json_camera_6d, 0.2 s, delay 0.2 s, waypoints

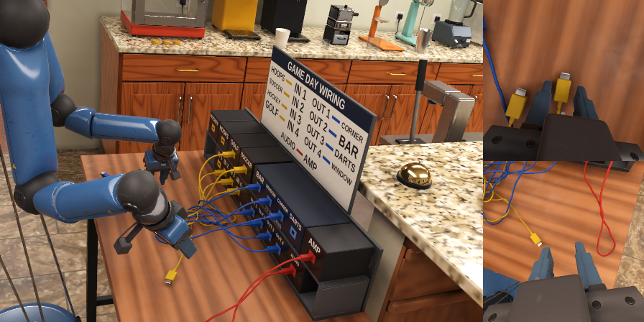R -124 178 1112, 27 56 78, 73 41 -54, 34. L -273 60 1674, -29 63 72, 90 -7 42, 34. Base. Camera 1662, 14 -89 -44
{"right": {"position": [-0.124, 0.178, 1.112], "rotation": [0.625, -0.719, 0.302, 0.733, 0.409, -0.543], "gripper": 0.034}, "left": {"position": [-0.273, 0.060, 1.674], "rotation": [-0.317, -0.771, 0.552, 0.903, -0.068, 0.424], "gripper": 0.034}, "base": [0.000, 0.000, 0.000]}

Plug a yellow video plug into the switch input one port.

{"right": {"position": [-0.124, 0.179, 1.112], "rotation": [0.626, -0.719, 0.302, 0.733, 0.410, -0.543], "gripper": 0.034}, "left": {"position": [-0.275, 0.069, 1.678], "rotation": [-0.325, -0.769, 0.551, 0.902, -0.076, 0.426], "gripper": 0.034}, "base": [0.001, 0.000, 0.000]}
